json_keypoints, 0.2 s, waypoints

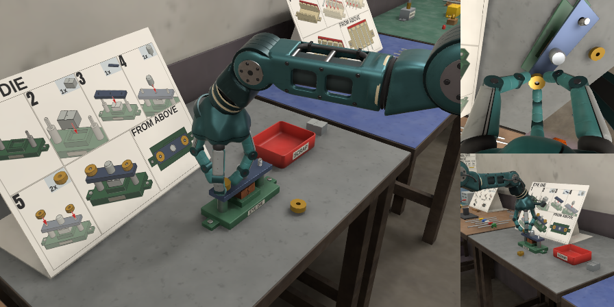R 441 176 79, 0 0 -100, -95 -32 0, 26, tips 0 -22 151, 18 10 151, -19 11 151. Base. Camera -129 558 549, 70 -49 -52, -57 -82 0
{"arm": {"points": [440.7, 176.5, 199.2, 462.6, 183.5, 79.2, 418.8, 168.5, 79.3], "thumb": [0.0, -21.6, 150.9], "index": [18.1, 10.5, 151.1], "middle": [-19.0, 11.0, 151.1]}, "base": [0.0, 0.0, 0.000]}

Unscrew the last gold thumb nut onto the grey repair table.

{"arm": {"points": [440.8, 176.6, 202.9, 464.1, 179.9, 82.8, 417.4, 172.2, 82.9], "thumb": [0.0, -23.0, 149.9], "index": [19.6, 11.4, 150.1], "middle": [-19.4, 10.9, 150.0]}, "base": [0.1, 0.0, 0.000]}
